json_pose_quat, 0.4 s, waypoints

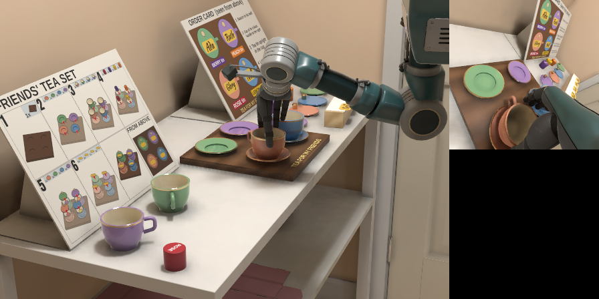R 371 -267 860, -1 0 -100, 22 -98 0, 94, tips 15 -8 124, 22 101 125, 4 102 125, -13 102 122, -28 101 104. Base. Camera 207 1291 1433, 15 -92 -36, -99 -16 -2
{"arm": {"position": [0.371, -0.267, 0.860], "rotation": [0.002, 0.994, 0.110, -0.005], "gripper": 0.094, "thumb": [0.015, -0.008, 0.124], "index": [0.022, 0.101, 0.125], "middle": [0.004, 0.102, 0.125], "ring": [-0.013, 0.102, 0.122], "little": [-0.028, 0.101, 0.104]}, "base": [0.000, 0.000, 0.000]}

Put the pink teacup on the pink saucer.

{"arm": {"position": [0.373, -0.270, 0.878], "rotation": [0.001, 0.975, 0.224, -0.006], "thumb": [0.015, -0.007, 0.124], "index": [0.021, 0.101, 0.125], "middle": [0.004, 0.101, 0.125], "little": [-0.028, 0.100, 0.105]}}
